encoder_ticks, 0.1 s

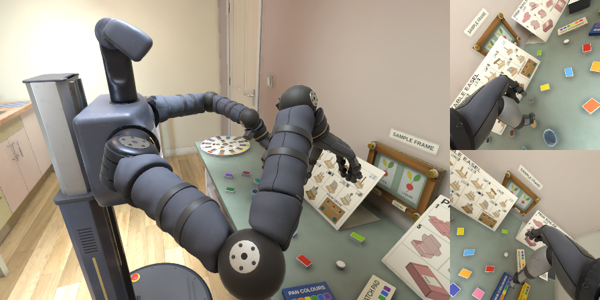R joints 70 58 -41 116 65 -98 44, 521 -283 291, 0 0 -100, 100 0 0, 96, tips 15 -12 123, 21 106 124, 4 106 125, -13 107 122, -28 104 102. L joints 87 31 -89 109 58 -66 53, 529 12 149, 0 1 -100, -86 52 0, 27, tips 15 -18 124, 15 -76 126, 6 -43 74, -10 -40 66, -21 -39 60. Torso joints 570. Base. Camera 158 -736 604, 21 89 -41, 97 -24 -2
2847,2706,1581,3366,2784,927,2546,96,15,-12,123,21,106,124,4,106,125,-13,107,122,-28,104,102,3033,2398,1031,3285,2709,1299,2651,27,15,-18,124,15,-76,126,6,-43,74,-10,-40,66,-21,-39,60,570,0,0,2048

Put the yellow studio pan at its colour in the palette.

2847,2706,1581,3366,2784,928,2546,96,15,-12,123,21,106,124,4,106,125,-13,107,122,-28,104,102,3001,2360,1021,3216,2711,1363,2572,27,15,-17,124,15,-76,126,6,-43,74,-10,-40,66,-21,-39,60,570,0,0,2048
